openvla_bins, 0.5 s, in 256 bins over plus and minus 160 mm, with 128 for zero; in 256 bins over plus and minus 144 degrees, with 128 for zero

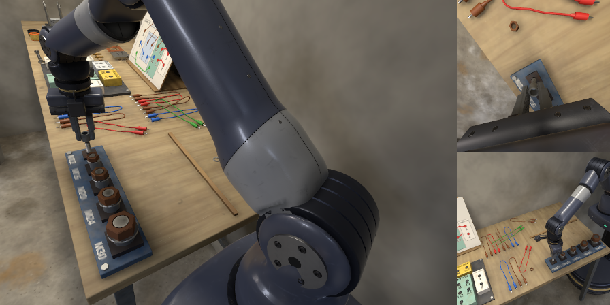R -372 -46 646, -15 79 59, 91 -12 39, 19. Base. Camera 483, 15 -79 -59

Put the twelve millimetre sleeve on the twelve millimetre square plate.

127 130 129 128 128 128 0 128 128 128
